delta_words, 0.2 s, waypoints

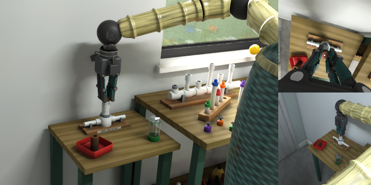R -82 517 1276, -1 100 0, 86 1 51, 19. Camera 646, 3 36 93, 100 -7 0

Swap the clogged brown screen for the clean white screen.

R up 1 cw 25 close 7
